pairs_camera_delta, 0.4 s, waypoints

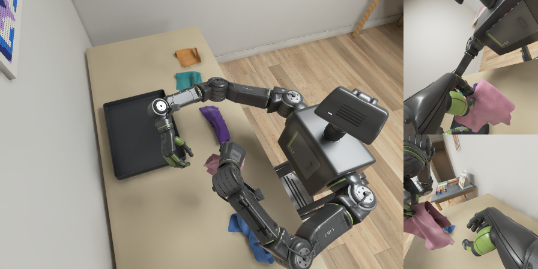R -51 92 932, 71 58 39, -32 77 -55, 27, tips 15 26 124, 21 68 125, 4 68 125, -13 68 122, -27 71 109. L 96 87 847, -18 22 96, -50 82 -29, 0, tips 16 -45 121, 20 -60 125, 4 -58 124, -13 -53 122, -28 -56 109. Base. Camera 1835, 0 -52 -85

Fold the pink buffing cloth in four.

R: position x=+15 y=+13 z=-30 rotation rx=+1.5 ry=-6.6 rz=-1.3 grip=-1 thumb thumb_x=+0 thumb_y=+1 thumb_z=+0 index index_x=+0 index_y=+1 index_z=+0 middle middle_x=+0 middle_y=-1 middle_z=+0 ring ring_x=+0 ring_y=+0 ring_z=+0 little little_x=+0 little_y=-1 little_z=+0 | L: position x=+0 y=+0 z=+0 thumb thumb_x=+0 thumb_y=-9 thumb_z=-4 index index_x=+0 index_y=+11 index_z=-4 middle middle_x=+0 middle_y=+4 middle_z=-2 ring ring_x=+0 ring_y=+0 ring_z=+0 | base forward=+0 left=+0 turn_left=+0.0
